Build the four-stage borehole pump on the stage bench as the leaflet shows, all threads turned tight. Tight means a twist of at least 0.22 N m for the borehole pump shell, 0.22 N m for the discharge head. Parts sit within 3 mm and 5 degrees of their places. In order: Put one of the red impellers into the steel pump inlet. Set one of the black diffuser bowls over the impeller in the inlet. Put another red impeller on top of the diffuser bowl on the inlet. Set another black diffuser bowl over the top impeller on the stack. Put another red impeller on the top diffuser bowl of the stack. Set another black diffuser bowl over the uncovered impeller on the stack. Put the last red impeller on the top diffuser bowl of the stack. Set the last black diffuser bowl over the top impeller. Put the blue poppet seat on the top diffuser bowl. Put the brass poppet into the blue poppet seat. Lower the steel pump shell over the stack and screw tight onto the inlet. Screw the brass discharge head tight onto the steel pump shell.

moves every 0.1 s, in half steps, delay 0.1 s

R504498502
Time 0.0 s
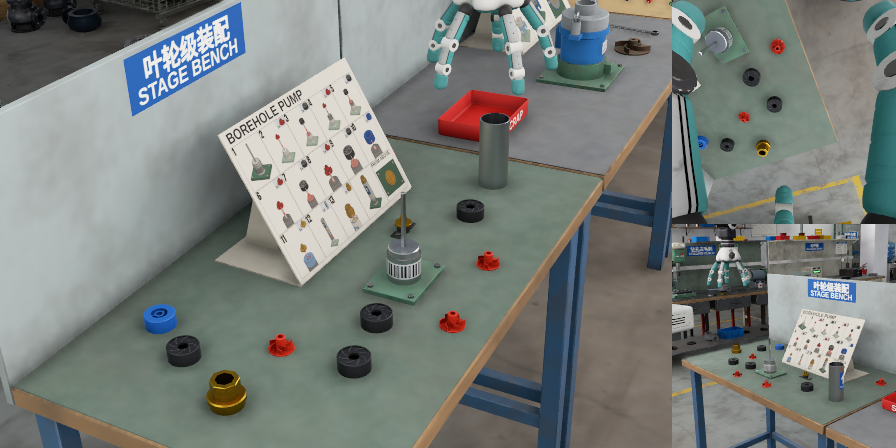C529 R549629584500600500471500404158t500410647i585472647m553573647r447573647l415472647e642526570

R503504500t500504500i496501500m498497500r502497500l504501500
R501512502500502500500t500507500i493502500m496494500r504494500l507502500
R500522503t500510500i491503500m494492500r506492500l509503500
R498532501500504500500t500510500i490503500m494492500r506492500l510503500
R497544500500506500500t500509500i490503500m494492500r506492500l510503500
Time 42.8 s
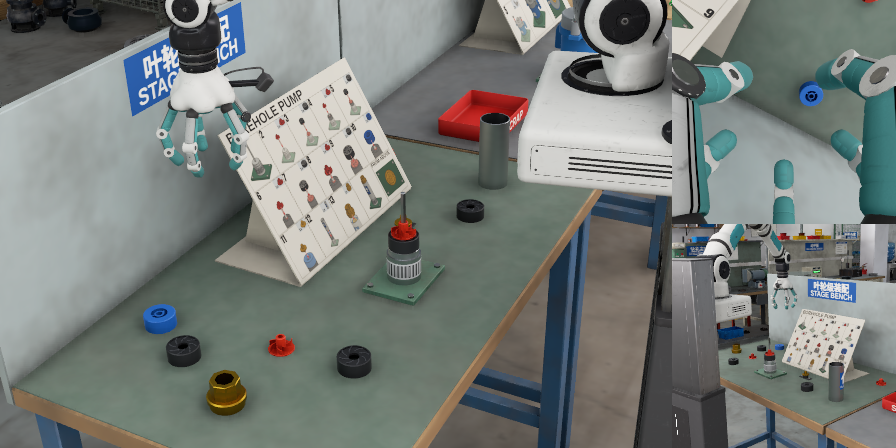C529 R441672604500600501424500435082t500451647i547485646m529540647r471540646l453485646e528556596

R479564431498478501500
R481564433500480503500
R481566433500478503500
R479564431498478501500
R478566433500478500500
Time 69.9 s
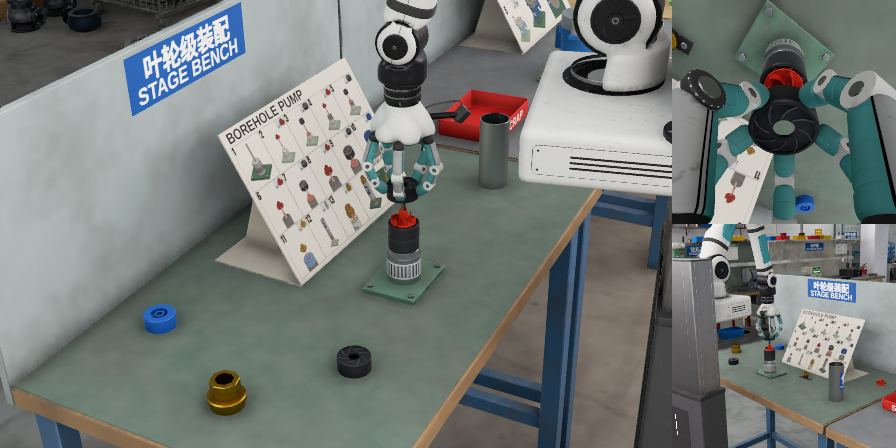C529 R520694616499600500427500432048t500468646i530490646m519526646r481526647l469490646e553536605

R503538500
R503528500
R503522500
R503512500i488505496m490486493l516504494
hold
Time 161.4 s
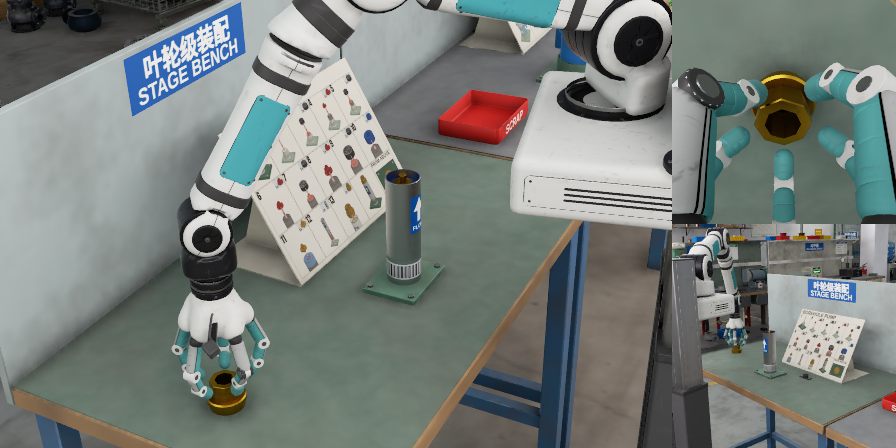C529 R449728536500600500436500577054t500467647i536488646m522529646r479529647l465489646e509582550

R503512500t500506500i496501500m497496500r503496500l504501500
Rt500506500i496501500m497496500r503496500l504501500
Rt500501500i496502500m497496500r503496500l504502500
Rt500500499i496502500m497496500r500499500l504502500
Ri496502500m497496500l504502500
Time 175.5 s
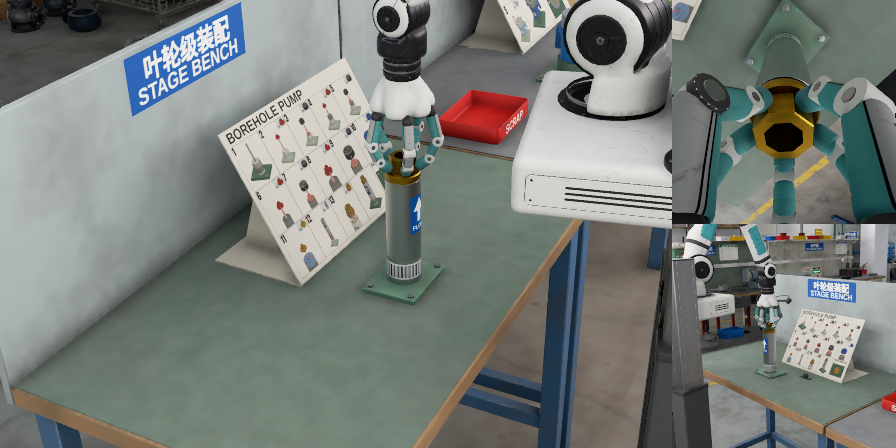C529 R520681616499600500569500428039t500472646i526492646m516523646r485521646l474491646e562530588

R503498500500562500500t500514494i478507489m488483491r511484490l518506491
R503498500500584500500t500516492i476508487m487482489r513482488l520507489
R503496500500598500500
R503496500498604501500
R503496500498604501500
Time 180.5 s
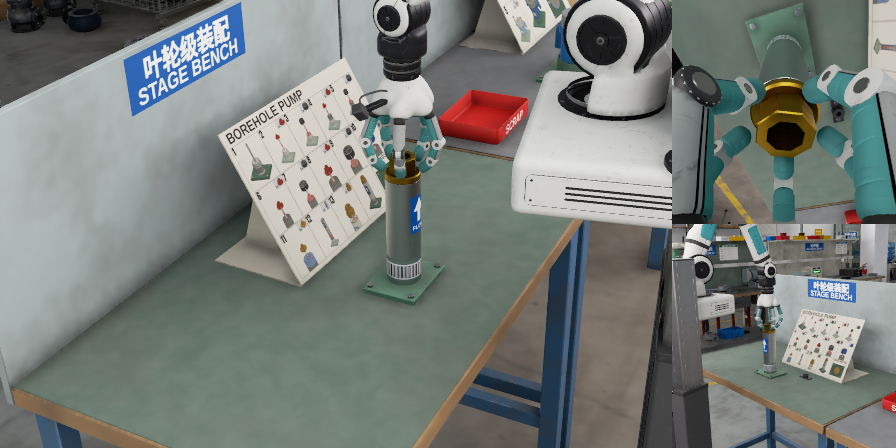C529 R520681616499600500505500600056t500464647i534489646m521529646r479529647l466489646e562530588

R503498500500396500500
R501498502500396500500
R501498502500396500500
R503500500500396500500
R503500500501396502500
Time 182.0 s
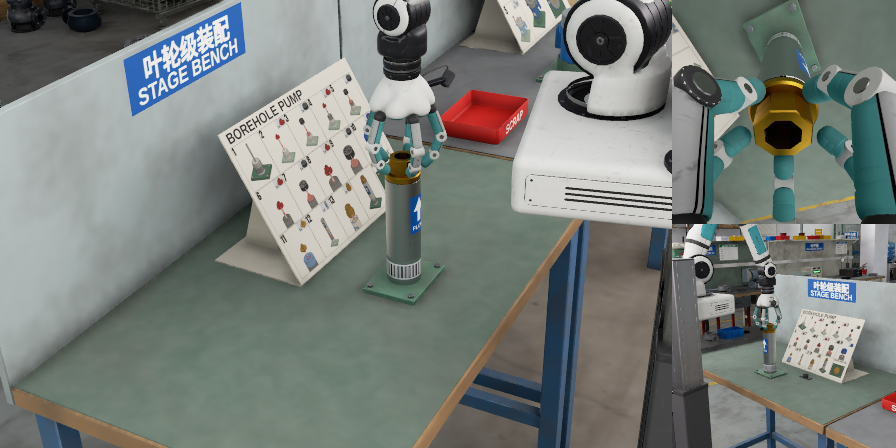C529 R520681616499600500480500402056t500464647i534489646m521529646r479529647l466489646e562530588

R503500500502396499500
R502500499500396500500
R502498499500404500500
R503498500501440502500
hold
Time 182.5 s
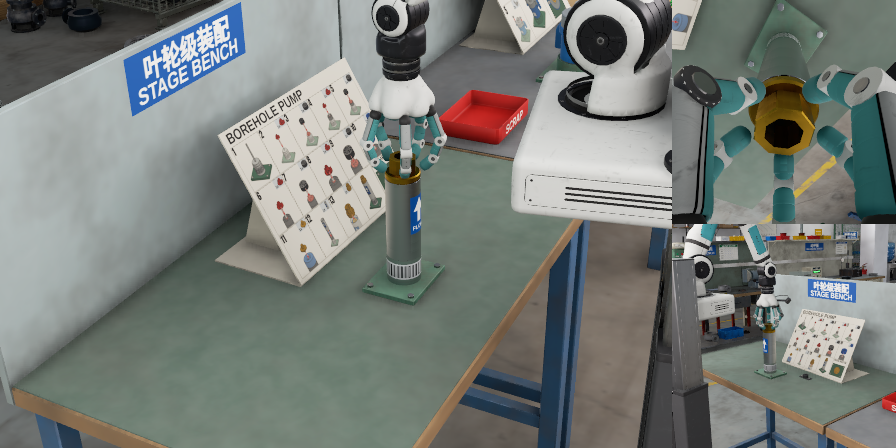C529 R520681616500600500567500425056t500464647i534489646m521529646r479529647l466489646e562530588

R501500502498498501500
R501498502
R503498500500500500500
hold
hold
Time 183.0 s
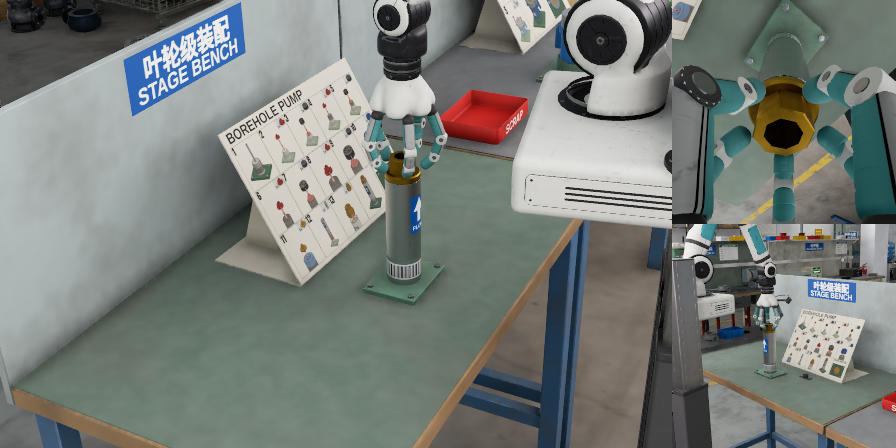C529 R520681616499600500569500428056t500464647i534489646m521529646r479529647l466489646e562530588

R501500502t500502500i499501500m499499500r501498500l501500500
R501502502t500505500i496502500m497497500r503496500l504501500
Rt500505500r503496500
Rt500505500i496501500m498497500r503496500l504502500
R503500500t500505500i496501500m498496500r503496500l504502500
Rt500505500i496501500m498497500r503496500l504502500
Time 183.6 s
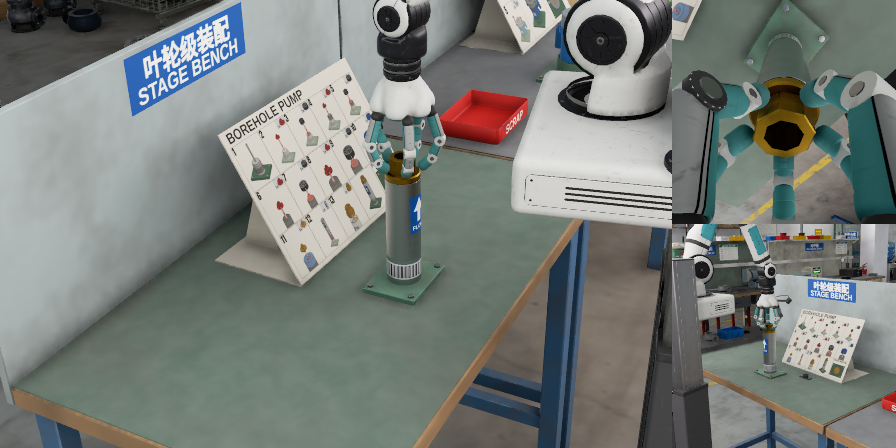C529 R520681616499600500569501428047t500470647i531490646m519527646r481525647l469490646e562530588

Rt500500499i496501500m498497500r504496499l504501500
Rt500500499i501500500m497497500r501499499l504501500
Ri501500500m497497500l502500500
Rm497497500l499500500
Rt500503499i494502498m498497498r504495498l505502498
R503498500500504500500t500510496i485505494m493490494r509488494l514505494
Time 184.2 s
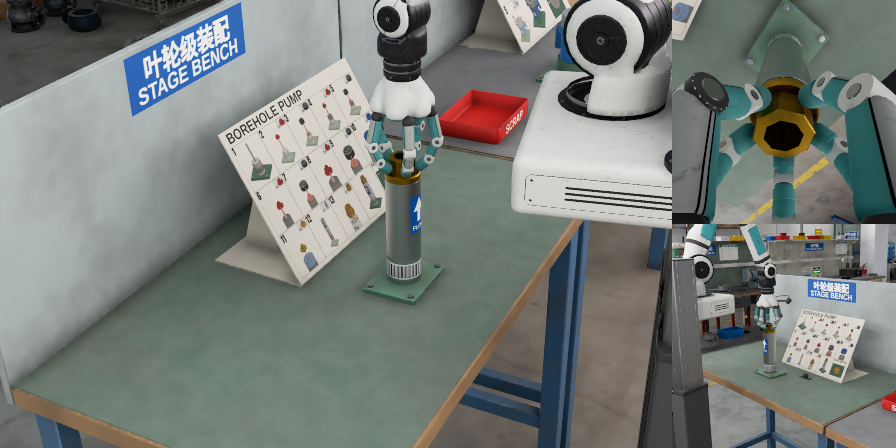C529 R520681616499600500569501428041t500471647i530490647m516522647r483523647l472491647e562530588

R503498500500530500500t500515493i478507489m488484489r514482489l522507488
R501498502500562500500t500516493i478507489m487483489r514481489l523507488
R503498500500584500500t500515493r513482489l522506488
R503498500500598500500l522505489
R503498500498604501500
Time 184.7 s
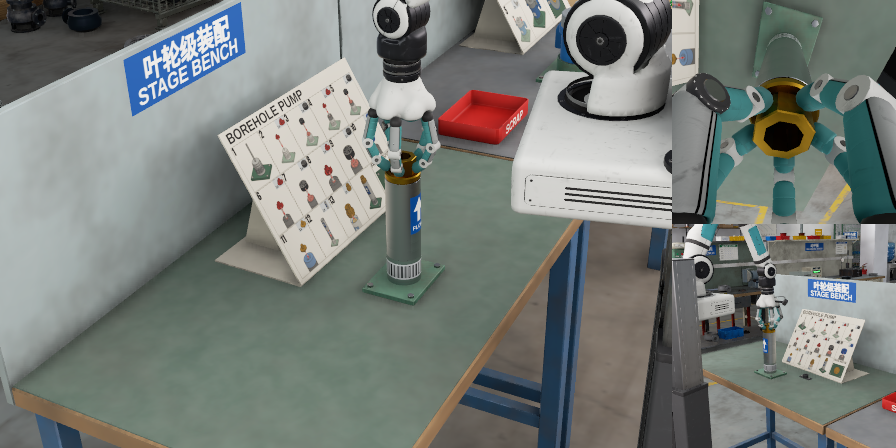C529 R520682616499600500526501403037t500472646i527491646m516520645r485521646l474493646e562530588

R503498500498604501500
R503498500499604498500
R503498500499606498500
R504496499500606500500
R504496499500604500500m486485490l522504489
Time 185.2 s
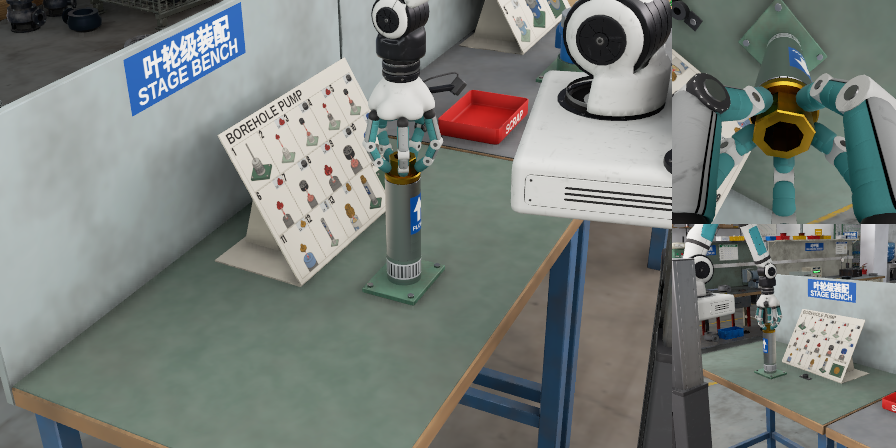C529 R519682616499600500433500426037t500472646i527491646m516520645r485521646l474493646e561530588

R504498499498604501500
R504496499498606501500
R504496499497606500500
R504496499497604500500
R504496499500604500500
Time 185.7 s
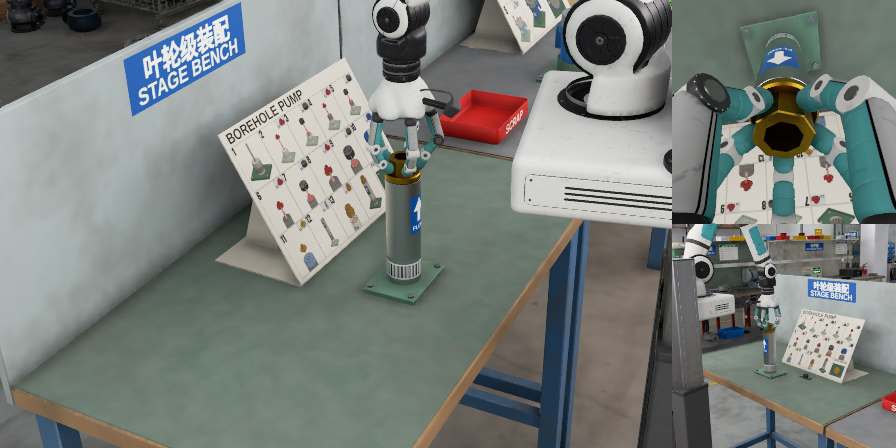C529 R520682616499600500401499516037t500473646i527492646m515521646r484521646l474492646e562530588

R503496497500604500500
R503496497498606501500
R503496497497606500500
R503496497497604500500
R503496497498604501500m486484489l523503488
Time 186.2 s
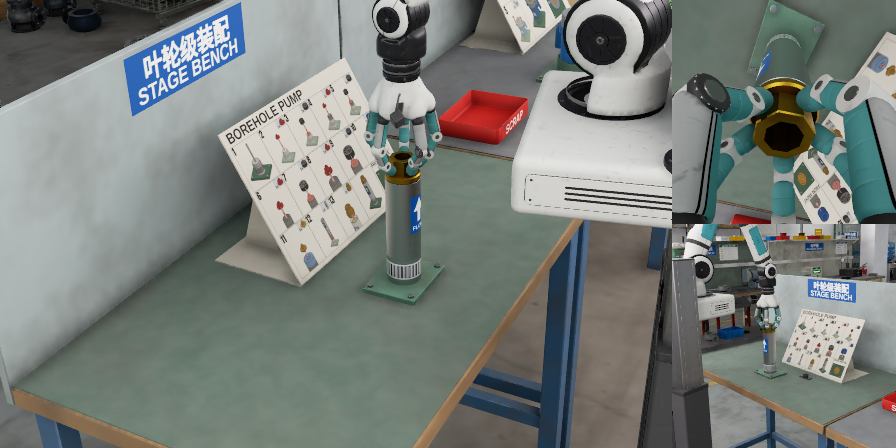C529 R520682617500600500460500592037t500473646i527492646m515521646r484521646l474493646e561530588

R503496497500606500500
R503496497500606500500
R503496497498604501500
R503496497498604501500
R502496499500606500500
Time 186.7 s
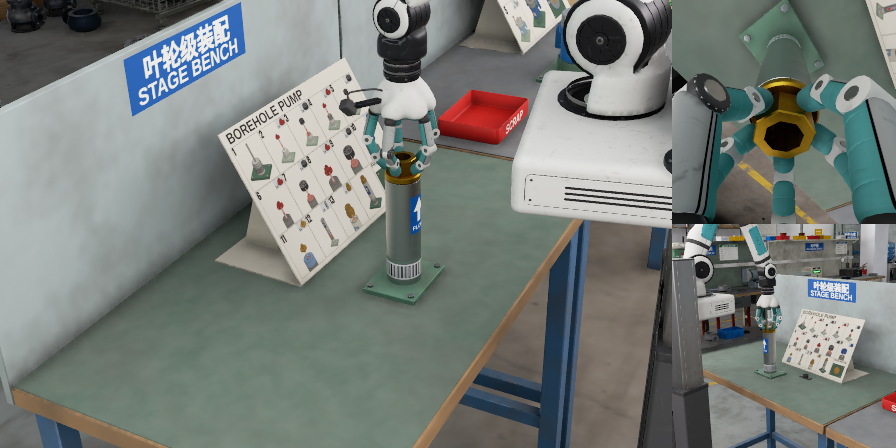C529 R520682616499600500555500584037t500473646i527492646m515521646r484521646l475492646e562530589

R500496497500606500500
R500496497498604501500
R502496499498604501500
R502496499500606500500
R502496499500598500500
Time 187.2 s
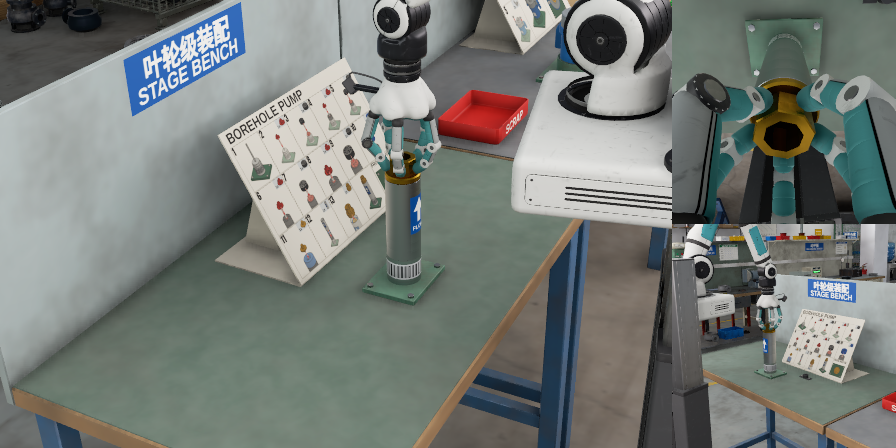C529 R520682616500600500600500499037t500473646i527492646m515521646r484521646l475492646e561530589

R502496499500560500500
hold
R502496499501504502500
hold
Ri478505489m485485489
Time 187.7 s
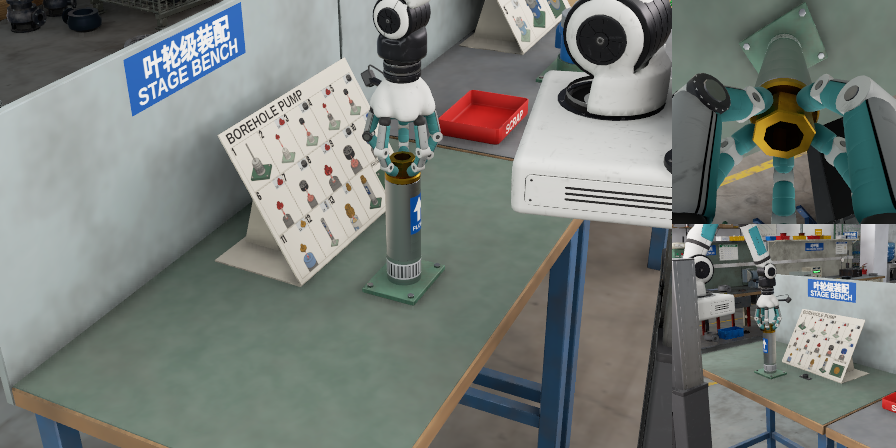C529 R520682616499600500593501462037t500473646i527492646m515521646r484521646l475492646e561530588

Rt500511495i483504492m489488492r510486492l517502492
R502494499t500504499i494501498m496496498r503495498l506501498
Rt500499500i501500500m501500500r500501500l499500500
R500494500m500501500
Rm500501500r500501500
Rt500499499i500500499r500500499l500500499
R503498500500494500500t500497499i502499499m501502499r498502499l497499499
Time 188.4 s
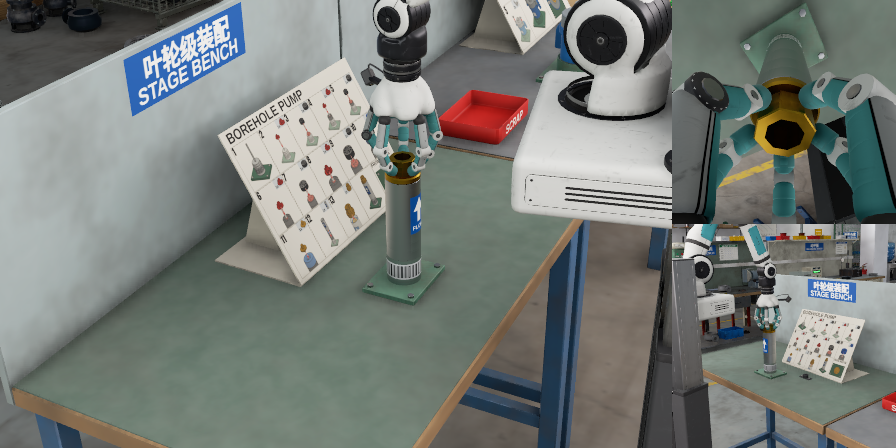C529 R520681616499600500593501462041t500471646i530491647m517523646r483523647l473492646e562530588

R503498500500470500500t500493500i505498499m504506499r495506499l493497500
R503498500500442500500t500495501i506498500m504506500r495507500
R503498500500418500500i503498501r497505501
R503498500500404500500i501499501m501502501r499502501
R501498502500400500500t500499500
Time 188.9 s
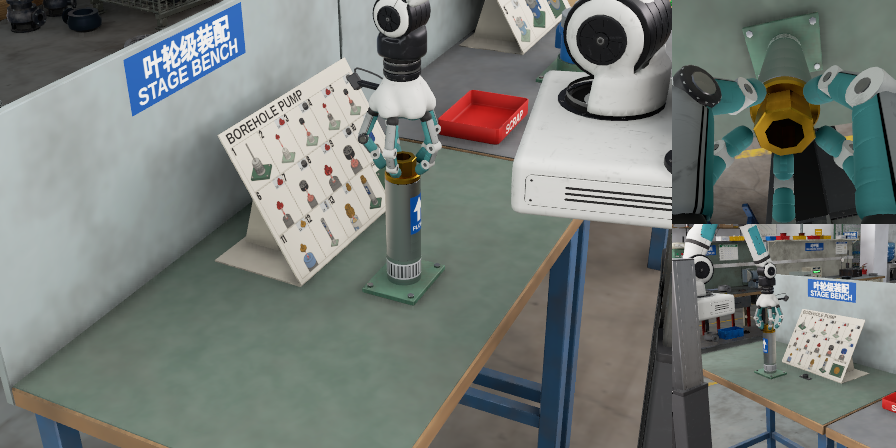C529 R520681616499600500600501502055t500465646i535489646m521528646r479529646l467489646e562530588

R501500502500400500500
R503500500500398500500
R503498500500398500500
R503498500501398502500
R503498500501398502500
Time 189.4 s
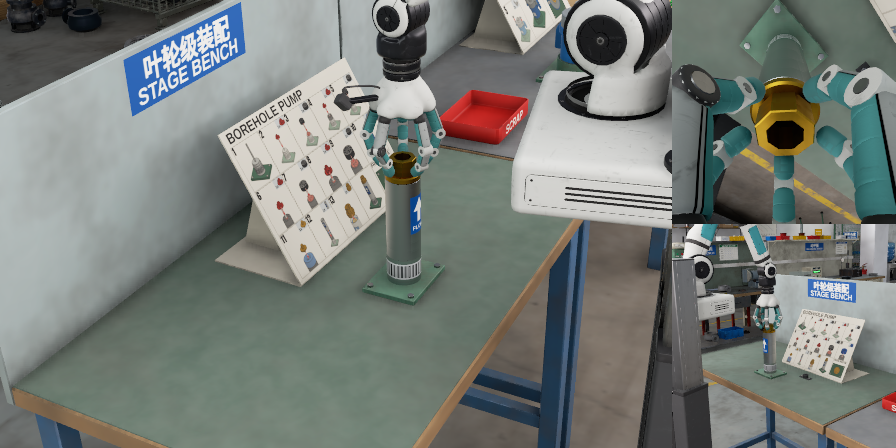C529 R520681616500600500555500583056t500464646i535489647m521529647r479529647l466489646e562530588

R503500500500400500500
R501500502500400500500
R501498502500398500500
R502498499500398500500
R502498499500400500500
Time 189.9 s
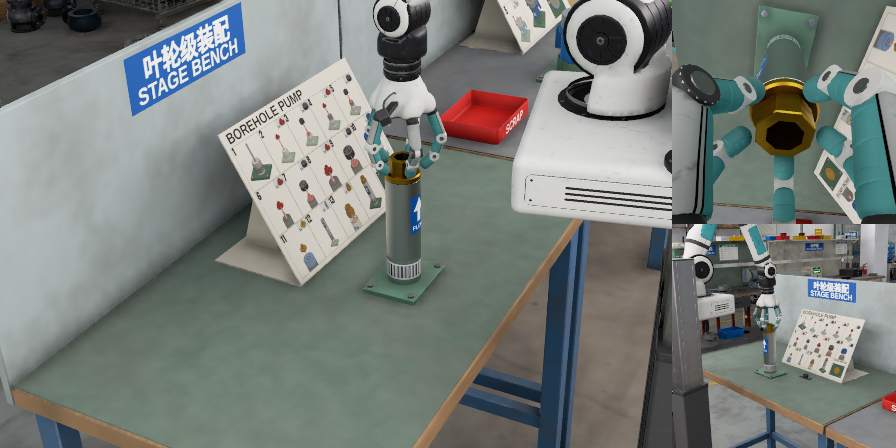C529 R520681616499600500463500593056t500464646i535489647m521529647r479529647l466489646e562530588

R503498500500400500500
R501498502501398502500
R501500502501398502500
R503500500500398500500
R503498500500398500500
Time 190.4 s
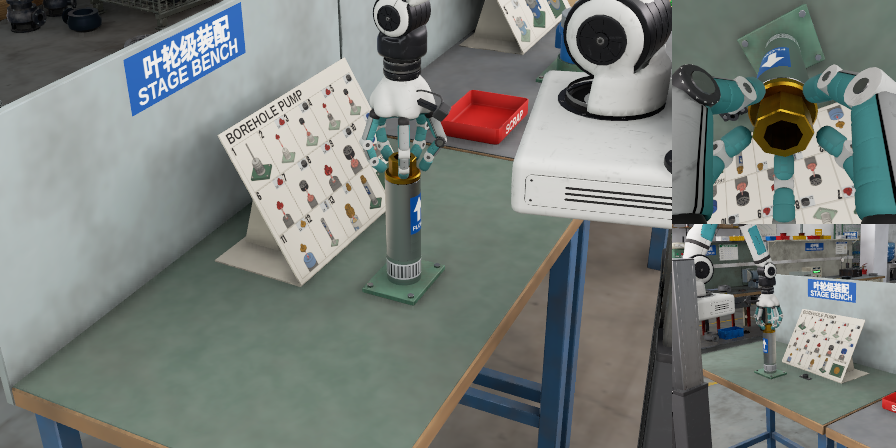C529 R520681616499600500402499522056t500464646i535489647m521529647r479529647l466489646e562530588

R503498500500400500500
R503500500503400500500
R503500500501398502500
R502498499500406500500
R501498502500442500500
